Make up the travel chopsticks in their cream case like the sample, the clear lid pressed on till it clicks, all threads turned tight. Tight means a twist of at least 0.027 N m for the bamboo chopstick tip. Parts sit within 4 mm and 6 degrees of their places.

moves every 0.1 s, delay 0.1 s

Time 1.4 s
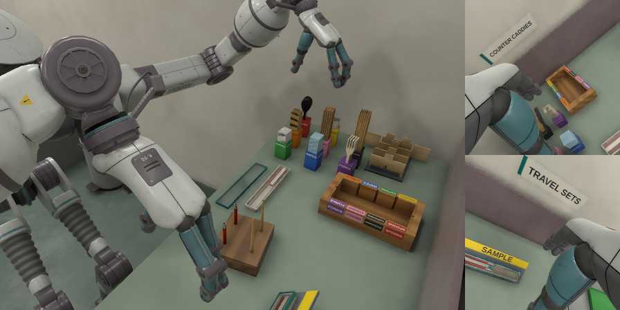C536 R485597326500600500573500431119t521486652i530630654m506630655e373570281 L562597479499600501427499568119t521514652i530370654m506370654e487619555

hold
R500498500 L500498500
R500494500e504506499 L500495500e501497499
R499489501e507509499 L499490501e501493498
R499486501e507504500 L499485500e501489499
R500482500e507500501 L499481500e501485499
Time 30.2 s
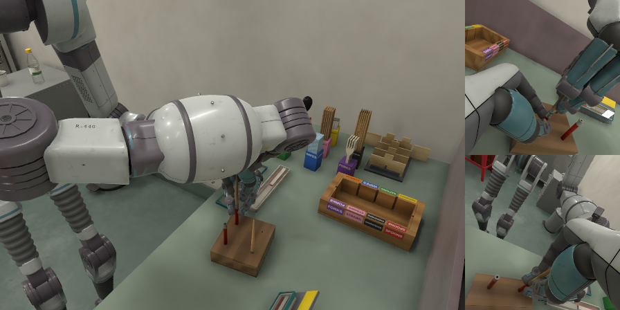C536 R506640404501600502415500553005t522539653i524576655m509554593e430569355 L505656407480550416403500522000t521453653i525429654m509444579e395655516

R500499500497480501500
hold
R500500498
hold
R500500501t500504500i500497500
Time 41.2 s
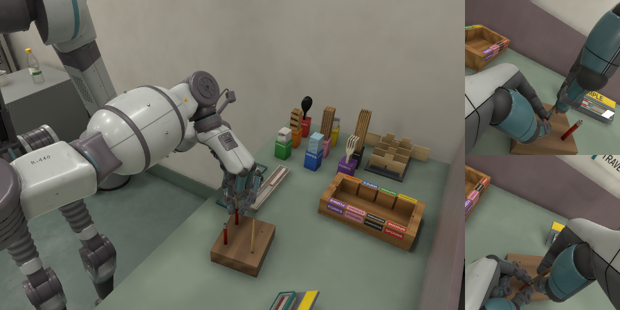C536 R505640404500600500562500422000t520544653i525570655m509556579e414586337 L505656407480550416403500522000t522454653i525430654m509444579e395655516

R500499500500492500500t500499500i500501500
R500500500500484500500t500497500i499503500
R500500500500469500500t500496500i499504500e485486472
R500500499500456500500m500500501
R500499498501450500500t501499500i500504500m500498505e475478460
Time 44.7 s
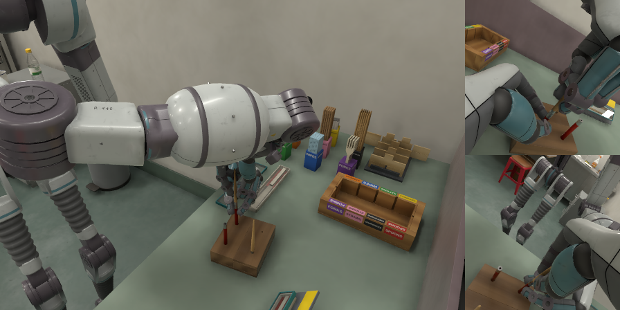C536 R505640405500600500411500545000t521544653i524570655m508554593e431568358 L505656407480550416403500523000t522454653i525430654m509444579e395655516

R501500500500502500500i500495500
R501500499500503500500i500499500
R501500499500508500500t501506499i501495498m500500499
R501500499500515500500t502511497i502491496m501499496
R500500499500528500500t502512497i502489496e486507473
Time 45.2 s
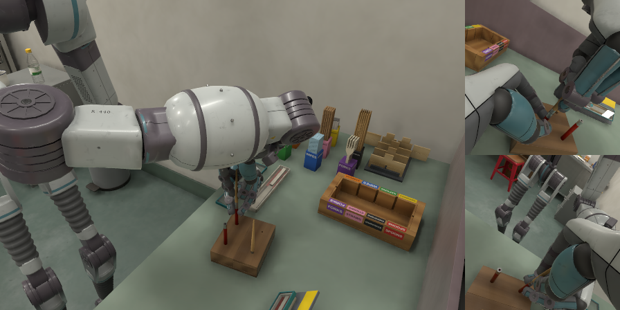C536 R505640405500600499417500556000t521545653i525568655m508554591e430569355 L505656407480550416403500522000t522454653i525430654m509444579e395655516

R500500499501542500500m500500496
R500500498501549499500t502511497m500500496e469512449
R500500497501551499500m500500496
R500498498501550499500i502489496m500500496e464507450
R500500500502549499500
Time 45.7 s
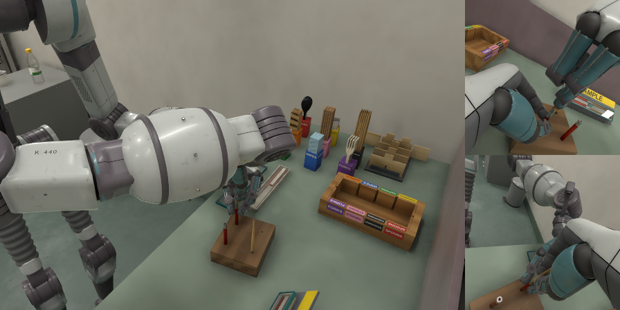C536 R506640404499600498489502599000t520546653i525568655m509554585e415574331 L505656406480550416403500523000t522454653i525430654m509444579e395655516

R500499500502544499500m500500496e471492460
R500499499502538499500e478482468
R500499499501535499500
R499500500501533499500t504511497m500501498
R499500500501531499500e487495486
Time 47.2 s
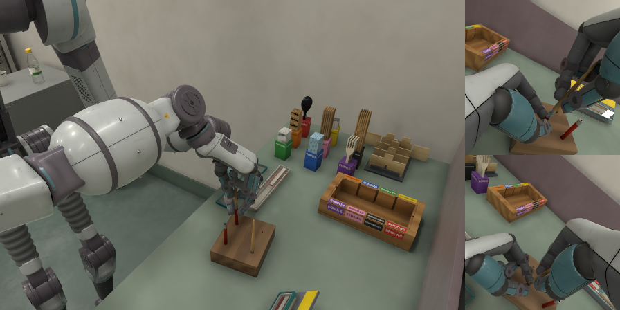C536 R505640403499600502590501457000t521546653i526568655m509556579e407581325 L505656407480551416403500523000t522454653i525430654m509444579e395655516

R499499502498547500500t503508498i500493498
R498501502498529501500t501502499i500498499
R500500500497511501500t500499500i501500500
R500499499498501501500i501500500
R499500500499497500500i500501500
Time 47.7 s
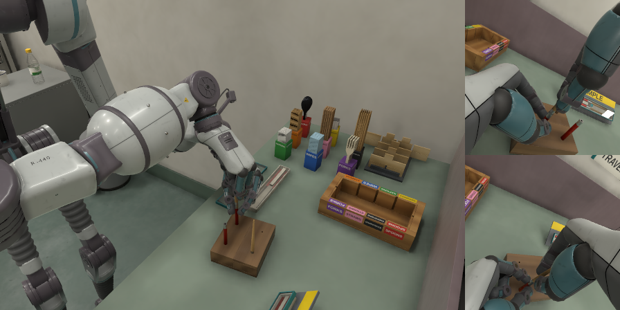C536 R505640403500600500562500422000t520544653i526569655m509556579e414586337 L505656407480550416403500522000t522454653i525430654m509444579e395655516

R499500500499492500500t500499500
R500500500500484500500t500497500i499503500e494491485
R501500500500468500500t501494500i499507500m500499505
R500500499500453500500t501496500i499507500m500498509e477479460
R500500498501447500500t501499500i499504500m500499509
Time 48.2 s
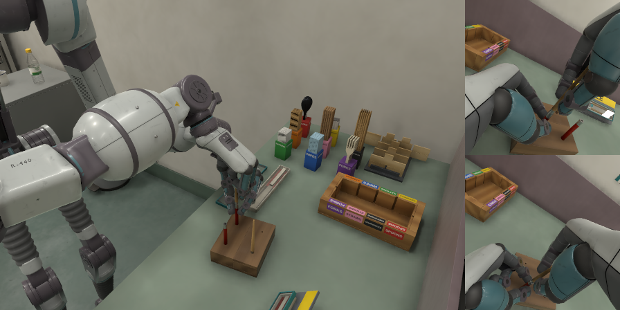C536 R505640404499600498591500458005t521539653i525575655m509554584e408580326 L506656407480550416403500522000t522454653i525430654m509444579e395655516

R500499499502447500500m500500506e476477465
R500500500502453500500m500501505
R501498500502460500500m500500503e491475482
R501500501502463501500m500500503e499470488
R501499500502466500500
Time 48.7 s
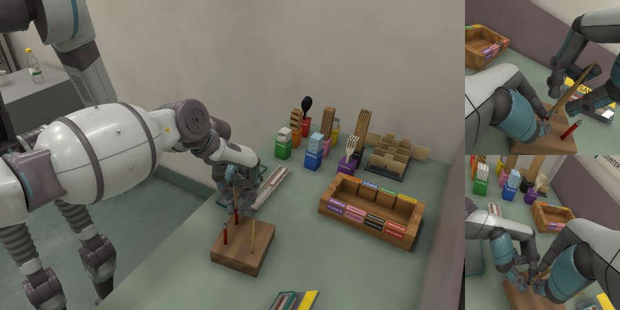C536 R505640404499600498592502540005t521540653i524576655m509554592e402566314 L505656407480550416403500522000t522454653i525430654m509444579e395655516

R501499499502469500500
R501500499502470500500
R502498500501470500500
R501499500501470501500
R501500501501470501500e506529515
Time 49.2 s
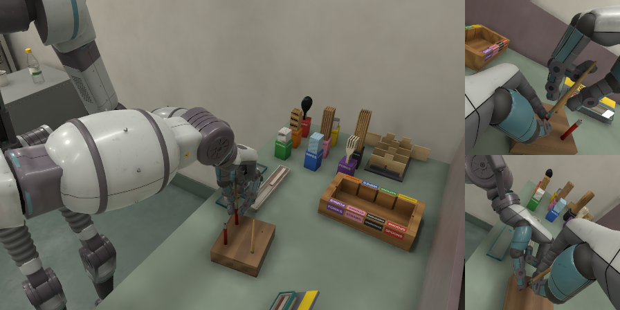C536 R506640404500600499555501583005t521540653i524576655m509554593e404565316 L505656407480550416403500522000t522454653i525430654m509444579e395655516

R500501501501469501500
R500501500500465501500
R501499501500460500500
R500501502500456501500
R500501502499451501500e536493548
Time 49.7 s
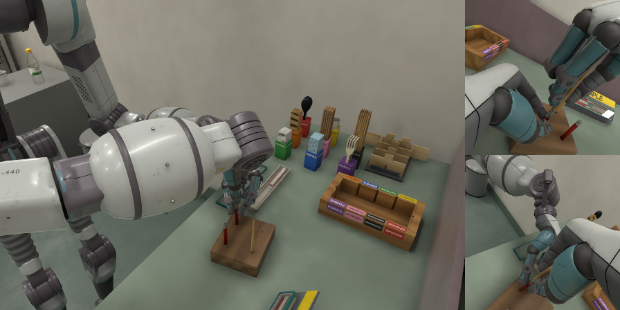C536 R506640404500600500489500599005t521540653i524576655m509554593e414575330 L505656406480551416403500522000t522454653i525430654m509444579e395655516

R500500502499446501500
R500499502499444501500e538483558
R499502502498451501500
R500499501498472501500
hold
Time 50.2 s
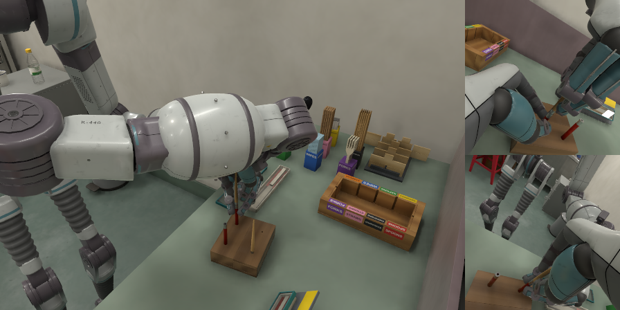C536 R506640405500600501418499557005t521540653i524576655m509554593e430569354 L506656407480550416403500522000t522454653i525430654m509444579e395655516

R499500498
hold
hold
R500500501499501500500i500499500
R500501501t500504500i500496500
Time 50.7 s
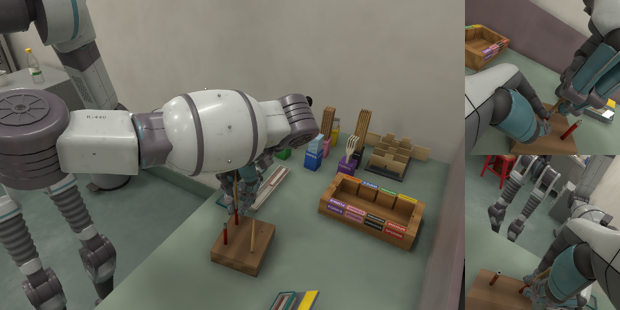C536 R505640404499600500418500557005t521540653i524576655m509554593e430569354 L505656407480550416403500522000t522454653i525430654m509444579e395655516

R499501500500501500500t500505500i500495500
R499500500500501500500i500494500
R500500500500502500500t500504500i501494500
Rt500499500i501494500
R501500501500502500500t500501499i500497499
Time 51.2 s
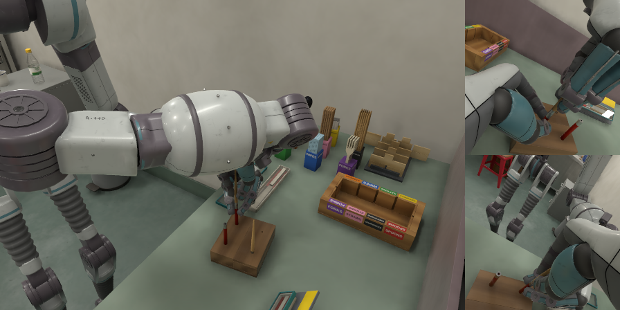C536 R505640404499600500419500559000t521544654i525569656m509554593e429570354 L505656407480550416403500522000t522454653i525430654m509444579e395655516

R501500500500503500500t501506498i501494497m500500498
R501500499500508500500t501512496i501491496m500499496
R501500499500516500500t501513496i502490496e492502484
R501500499500532499500t501511497m500500496
R501500499500546499500m500500496e470511452
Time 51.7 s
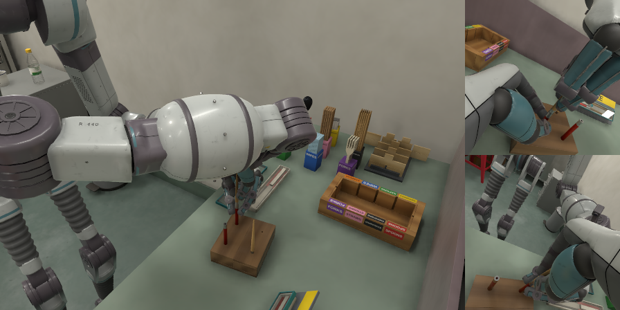C536 R506640405500600498439501579000t521546652i525568655m509554588e426571346 L506656407480550416403500522000t522453653i525430654m509444579e395655516

R500499498501552499500m500500496
R500498498502553499500m500500496e461507448
R500499499502549499500
R500499499502543499500m500500496e472488462
R500500500502539499500
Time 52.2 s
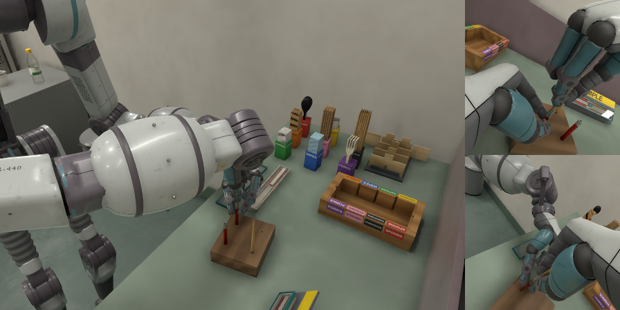C536 R506641404499600499525502597000t521546653i525568655m509554583e409572323 L505656407480550416403500523000t522453653i525429654m509444579e395655516

R500499499501535499500
R499500499501532499500t503510497m500501498
R499499499501530499500e488494486
R499499500500530499500e490502491
R499500500500530499500
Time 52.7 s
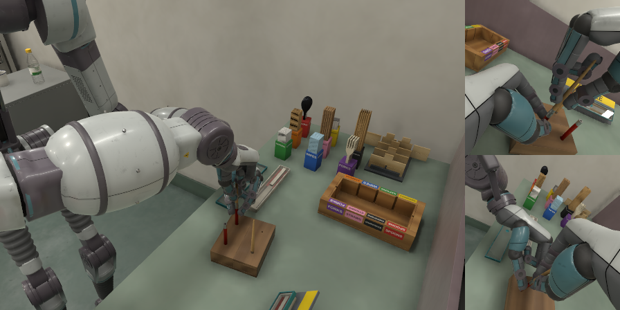C536 R506641404498600500576501565000t521546653i525568655m509555579e402567314 L505656407480550416403499523000t522453653i525429654m509444579e395655516

R500499499499530499500
R500500500499531500500
R500500500499535500500
R500500500499539499500
R500500500499544499500e513520520
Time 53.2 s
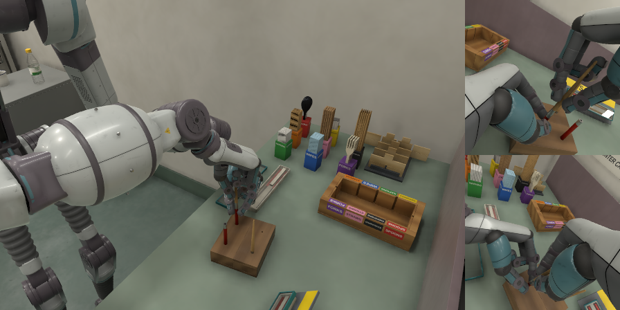C536 R506640404499600500600501507000t521546653i525568655m509555579e402574316 L505656406480550416403500523000t522453653i525430654m509444579e395655516

R499500500499550500500
R499500501498553500500e526520539
R500500501498554501500t503510497m500501499
R500499501498541501500t502505499i501496499
R499501501497520501500t501500500i500501500m500499500e513505521
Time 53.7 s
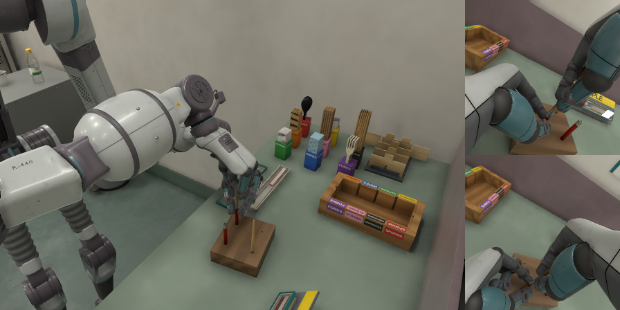C536 R506640404500600502568501426000t520545653i525568655m509556579e412586334 L505656407480550416403500523000t522453653i525429654m509444579e395655516

Rt501499500m500499501
R499499499499499501500
R499500500500495501500t500499500i500501500
R500500500499490500500t500499500i500502500
R500500500500476500500t500496500i499504500
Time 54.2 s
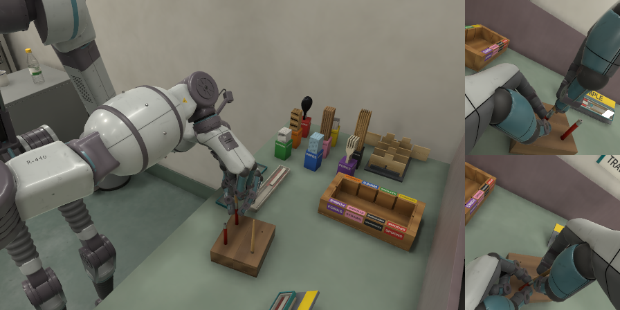C536 R505640404500600499570500428000t521543653i525570655m509555579e413584334 L505656407480550416403500522000t522453653i525429654m509444579e395655516

R500500500500459500500e480482464
R500500499501450500500t500498500i499504500m500500502
R500499499501448500500m500500505e476477463
R500500499502451500500i499502500
R501498500502455500500m500500509e486477478
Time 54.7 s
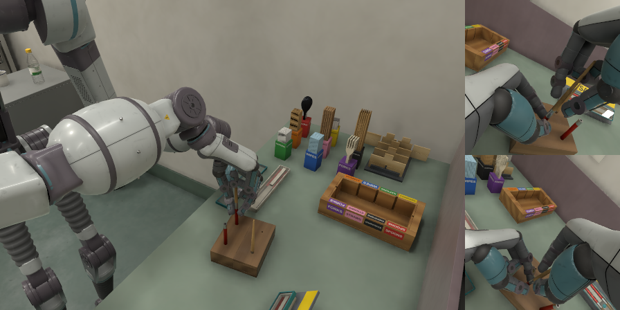C536 R506640404499600498600501506004t521540653i524575655m509554584e403573317 L505656406480550416403500522000t522453653i525429654m509444579e395655516

R500500500502459500500e495471485
R501499500502463500500t500499500i500501500m500500506e501470492
R501499499502468500500
R501499500502471500500m500500502
R501500500502471500500m500500502 Lt503489497
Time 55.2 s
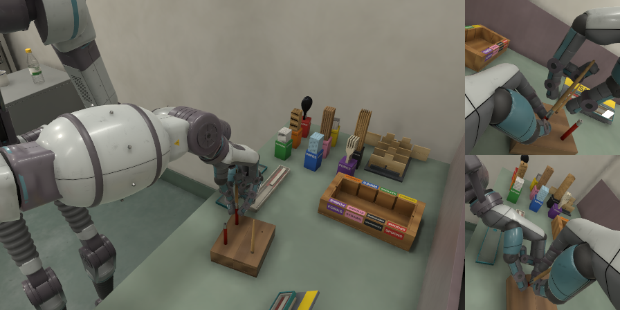C536 R506640404500600498575501566005t521539653i524577655m509554592e403562314 L505656407480550416403500522000t522453653i525429654m509444579e395655516

R502500500501470501500
R501500500501469501500e506529515
R501499501501468501500
R500501501500464501500
R500499501500459500500
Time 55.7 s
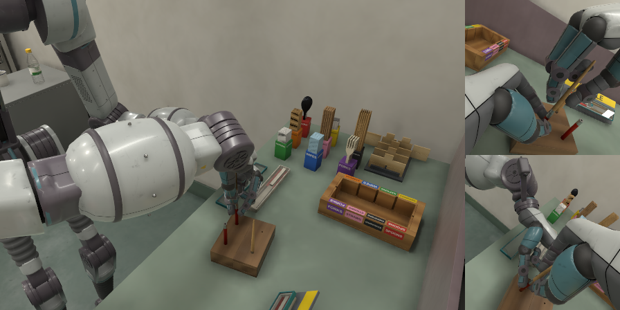C536 R506640404500600500524500597005t521539653i524577655m509554593e408573322 L505656406480550416403500522000t522453653i525430654m509444579e395655516

R500501502500455501500
R500501502499450501500e537496547
R500500502499455501500
R500499502499475501500
hold
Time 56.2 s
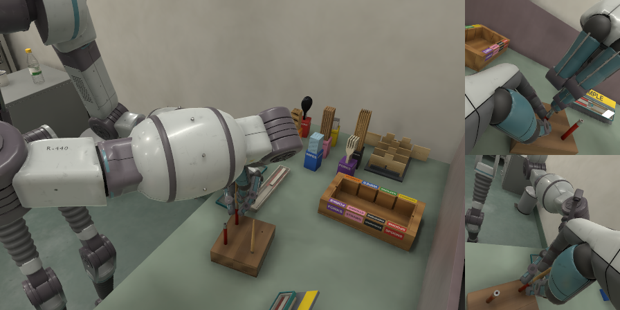C536 R506640405500600501452499588005t521539653i524577655m509554593e422573341 L506656407480550416403499522000t522453653i525430654m509444579e395655516

hold
hold
hold
hold
R500501501t500504500i500496500 Lt502485495i502515495
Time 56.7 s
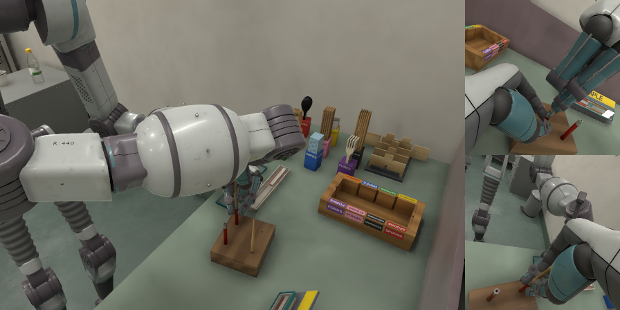C536 R506640405500600500451500587005t521539653i524577655m509554593e422573342 L505656407480550416403500522000t522453653i525430654m509444579e395655516

Lt502484494i502516494
Rt500504500i500495500
Rt500504500i500495500 Lt503484495
Rt500504500i500495500
Rt500504500i501495500
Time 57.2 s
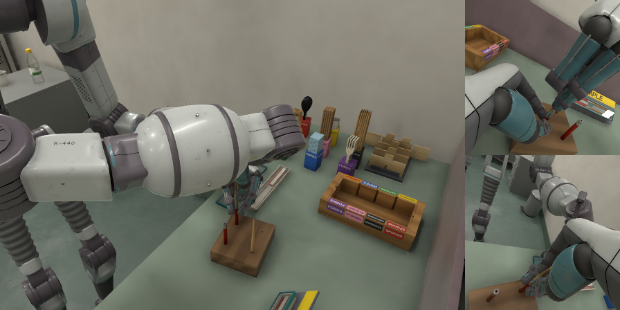C536 R506640405500600500451500587000t521545653i524570655m509554593e422573342 L505656407480550416403500522000t522453653i524430654m509444579e395655516

Rt500502499i500497499
Rt501508497i501491497m500500497
Rt502514495i503486494m500499496
Rt502517494i503484493
Ri503484494m500500496
R500500500500504500500m500500496
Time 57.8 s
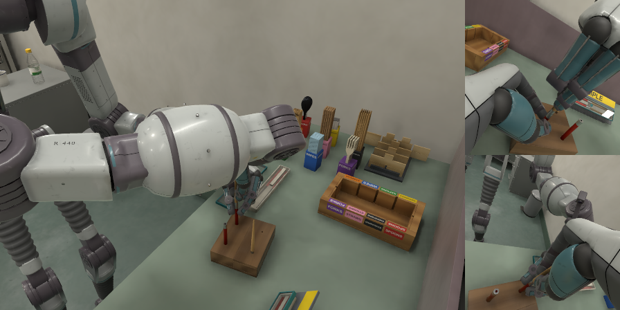C536 R506640405500600500451500587000t521546653i525568654m509554589e422573342 L505656407480550416403500522000t522453653i524430654m509444579e395655516

R500500500500511500500m500500496
R500500500500522500500m500500496e485502477
R500500499500534500500
R500499498500542500500t504516495m500500496e470502460
R500499498501544499500
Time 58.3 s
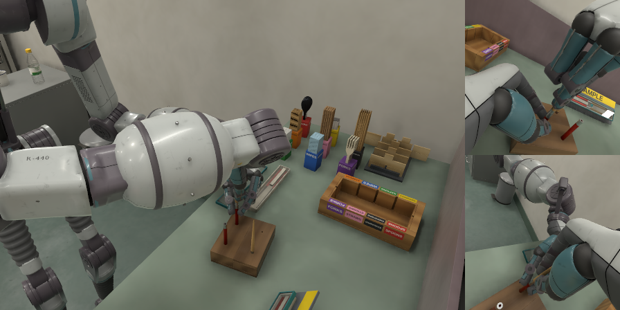C536 R506641404499600498498502600000t519546652i526568655m509554583e413574329 L505656407480550416403500523000t522453653i524430654m509444579e395655516

R500499499501542499500m500501497e472493465
R499500500501538499500
R500499500501533498500
R500500500501521499500t508516495m500501499
R500499500501508499500
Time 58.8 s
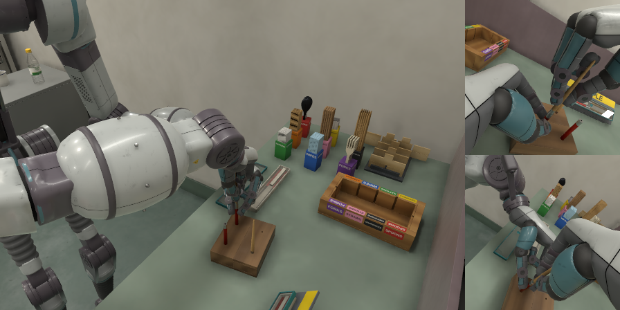C536 R506640404499600500557501582000t518546652i526567655m509555580e404569316 L505656407480550416403500523000t521453653i524430654m509444579e395655516

hold
R500500500
hold
hold
Rt509516495i501486495
hold
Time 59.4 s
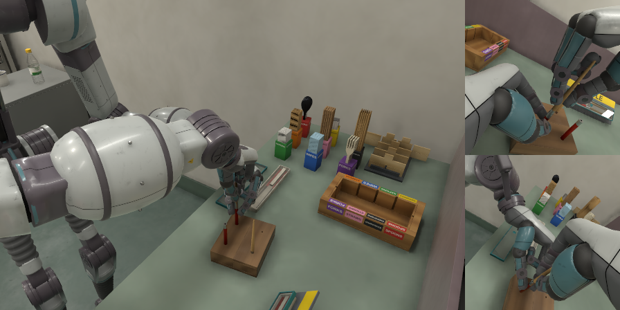C536 R506640404500600500558500581000t518546652i525567655m509556579e403569316 L505656407480550416403500523000t521453653i524430654m509444579e395655516

R500500499
hold
Rt510516495
hold
hold
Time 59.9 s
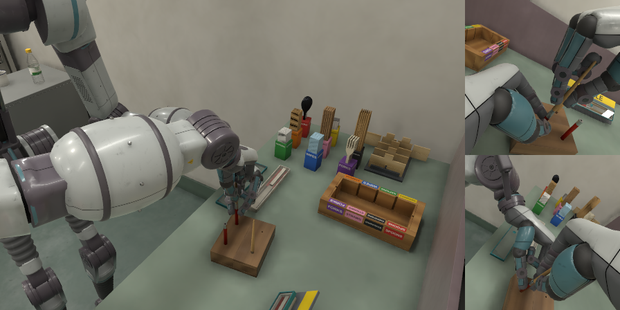C536 R506641404500600500558500581000t519546653i525567655m509556579e403569316 L505656407480550416403500523000t521453653i524430654m509444579e395655516

R500499500t505509497i501492497 Lt503491497i502510497m500500499
Rt500501500i500499500e501494500 Lt502495498i501506498
Rt499500500i500501500 Lt502495499
Rt500500499 Li500505499m500500501
Rt501500500i500501500 Lm500501502
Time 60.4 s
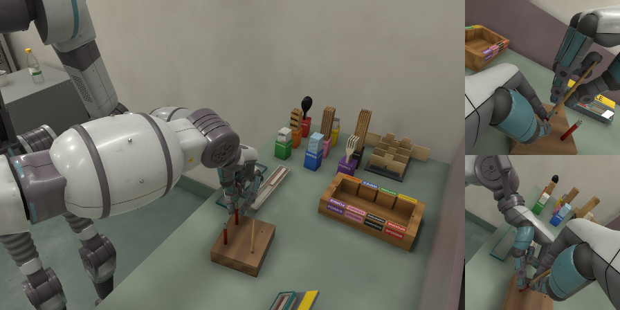C536 R506640404500600500558500581000t518544653i525569655m509556579e403568316 L505656407480550416403500523000t522454653i524429655m509444578e395655516

Rt501500500i500501500
Rt501496500i500505500 Lt501495498m500500502
Rt502494500i499507500m500498504
Rt503494500m500497506 Li501505498m500500501
Rt502498500m500499509
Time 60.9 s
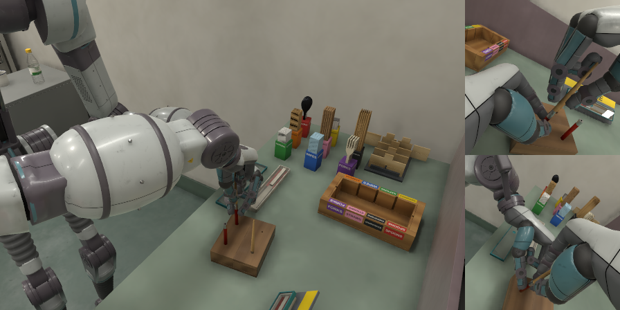C536 R506640404500600500558500581005t520538653i524575655m509554583e403568316 L505656407480550416403500522000t522454653i524430655m509444581e395655516

Rt501501500m500500506
Lm500500501
Rm500500503
Rt500501500
Rm500500503
Rm500501503
hold
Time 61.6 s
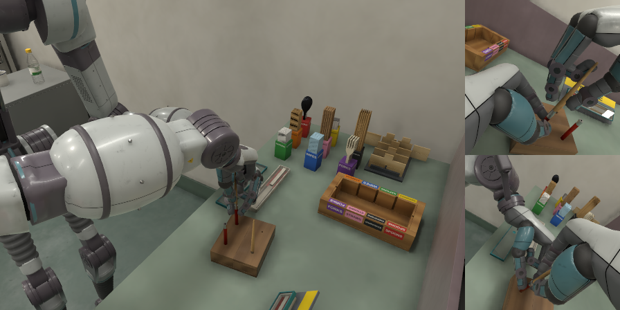C536 R506640404500600500558500581005t521540653i524576655m509554592e403568316 L505656407480550416403500522000t522454653i524429655m509445582e395655516

R500495500t500497501i499504500
R500487500500498500500t500496501
R500476500500495500500t500497500
R500466500500492500500
R500457500499490500500e506481500
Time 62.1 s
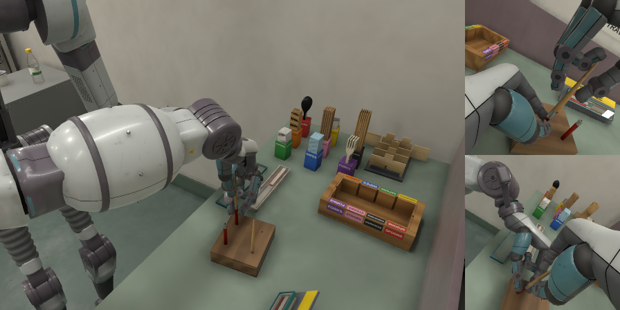C536 R506631404500600500552500585010t521536653i523580655m509554593e404564315 L505656407480550416403500522000t522454653i524429655m509445582e395655516

R500453501499489501500e507477501
R501452498500488501500t501498500i500502500e507479503 L500495500
R504454492500487500500t501497500i500503500e507482504 L500485500
R508461481500487500500t500497500e507486504 L501474502502500499500
R513473468500486501500e507492505 L504464506505501498500
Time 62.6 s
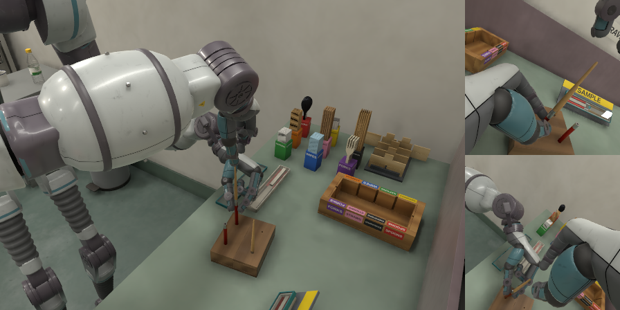C536 R507606400501600499532500595014t522534653i523582655m509554593e407554316 L506650407481551416403500522000t522454653i524429655m509445582e396655516

R515481460500487501500e507495507 L508458510509503496500t501494498i501506498
R515484462500488501500e508494508 L513460515514504495500t501492498i501507498m500500499
R513488470500490501500e509493509 L515467519516504494500t501491498i501508498m500500498
R509493479499493501500 L515477521517504493500t501490497i501509497
R505495488499496500500 L514484520517504492500t502489497i502511496m500500498
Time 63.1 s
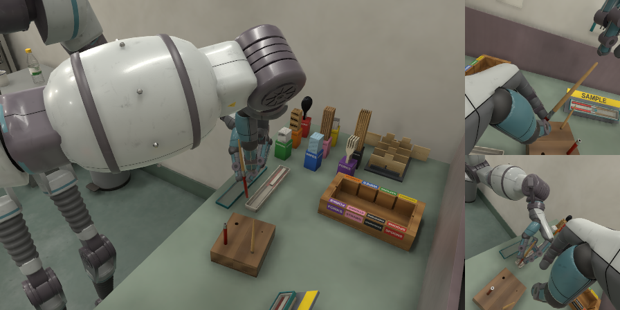C536 R514598383500600500511500599015t521533653i523583655m509554593e411551320 L512633416483572433404504529000t521453653i524430655m509445580e418648526

R502497495 L514493518517505492500t502491497i502509496
L513502518518505493500t502494498i501505498
L514504518518504493500t501495499i500504499
R500501500 L514505518517504493500m500500501
L513507518517504493500m500500502
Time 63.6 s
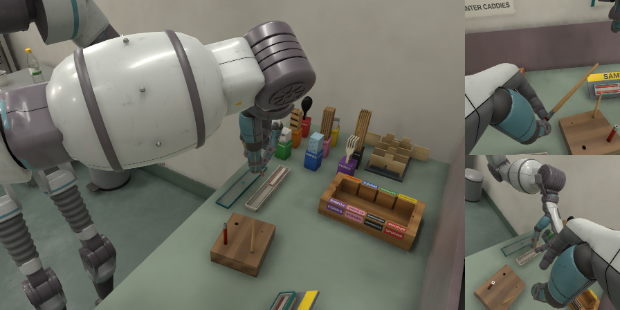C536 R514597381500600500510500599015t521533653i523583655m509554593e411551320 L520634428490592461408506538000t521454653i524429655m509445579e435637537

L512508518518504493500
L513508518518504492500
L513509517517504492500t502494498i501506498
L513511517517504493500t502495498i501505498
L513514518517504493500
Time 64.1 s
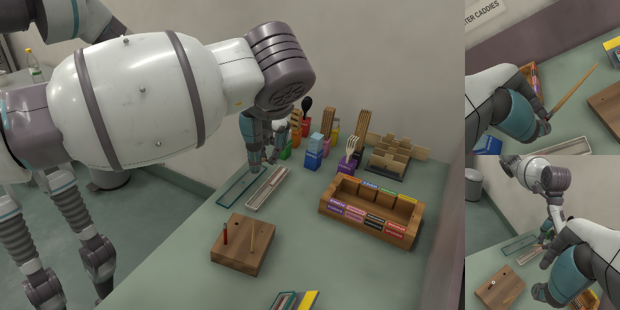C536 R514598381500600500510500599015t521533653i523583655m509554593e411551320 L528639439502600493412505547000t521454653i524429655m509445581e445626545

L514518519517504493500i501505498
L512523518516503493500t501495499
L511526516513503494500m500500501
L510528514511503495500t501494499i501506499
L510528514509502496500i500505499
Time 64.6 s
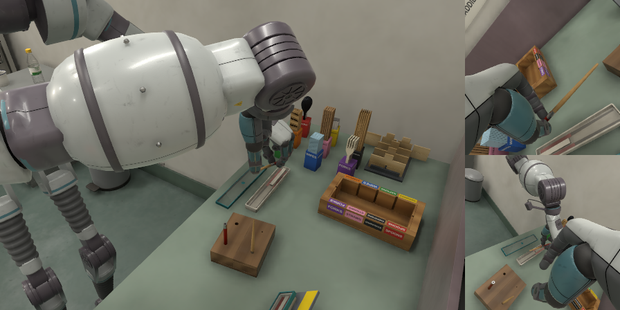C536 R514598381500600500510500599015t521533653i523583655m509554593e411551320 L535652449514597520415501553000t522454653i525429654m509445582e449620550

L508526512507501497500
L506522509505501498500t501495498m500500499
L503514505503501498500
L501506502
L500501500t501495499
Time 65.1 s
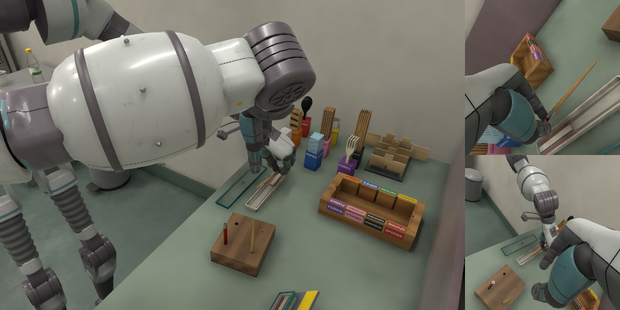C536 R514598381500600500510500599015t521533653i523583655m509554593e411551320 L538661454518594527416500555000t522454653i524430655m509445581e447620551

Lm500500501
L500500500
L500503501501500500500
L499510502501499500500
L498514502501498499500
